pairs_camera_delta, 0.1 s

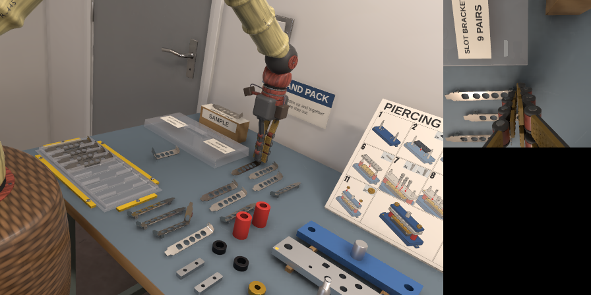R 109 21 1078, -16 90 42, 65 -23 73, 0. Base. Camera 485, 16 -89 -42

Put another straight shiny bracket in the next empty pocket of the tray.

position x=+2 y=-14 z=-6 rotation rx=+0.1 ry=+0.0 rz=+0.0 grip=-1 | base forward=+0 left=+0 turn_left=+0.0
